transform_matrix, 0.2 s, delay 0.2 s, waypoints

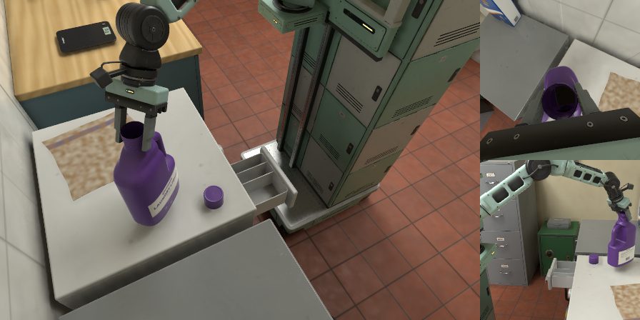R 881 278 1152, 39 35 -85, 68 -74 0, 52. Camera 886 746 1642, -29 -53 -80, -89 45 3
matrix: 0.626 0.678 0.386 0.881 0.579 -0.735 0.352 0.278 0.522 0.003 -0.853 1.152; gripper: 0.052

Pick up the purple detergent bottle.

matrix: 0.621 0.691 0.369 0.840 0.589 -0.723 0.361 0.202 0.517 -0.007 -0.856 1.147; gripper: 0.041
